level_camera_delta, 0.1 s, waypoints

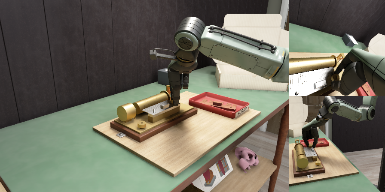R 103 297 790, -1 100 0, 2 0 100, 7, tips 16 38 148, 21 75 149, 9 53 76, -13 51 68. Camera 386, 0 34 94, 100 0 0

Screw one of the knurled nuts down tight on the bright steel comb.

R501500501500499500493t509525492i504478492m500500500r500500500
